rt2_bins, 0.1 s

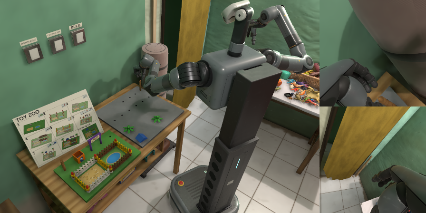R 359 -451 485, 0 -1 -100, 92 -39 0, 96, tips 17 -13 122, 29 106 123, 6 107 125, -18 107 121. L 736 181 146, 0 0 -100, -98 -20 0, 30, tips 16 -23 124, 26 -70 125, 6 -70 125, -13 -40 66. Base. Camera -659 782 1107, 67 -38 -64, -47 -88 3

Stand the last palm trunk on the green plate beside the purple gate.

0 128 128 128 128 128 128 0 128 128 128 128 128 128 128 128 128 128 128 128 129 128 122 128 128 128 192 128 126 128 128 129 128 128 129 128 128 128 128 128 128 128
